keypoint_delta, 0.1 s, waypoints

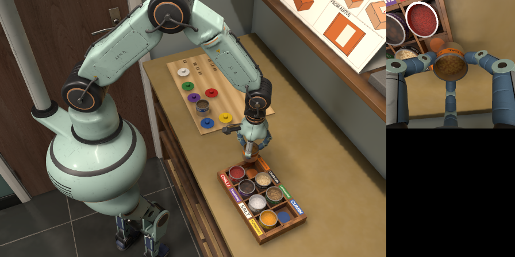R 157 973 759, -1 100 1, 31 -1 95, 48, tips 0 -32 146, 27 16 146, -28 16 146. Base. Camera 1090, -3 75 66, 100 4 0

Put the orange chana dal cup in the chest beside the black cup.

R509515469503500514499501485t500515494i480488491m519489492 B500500500
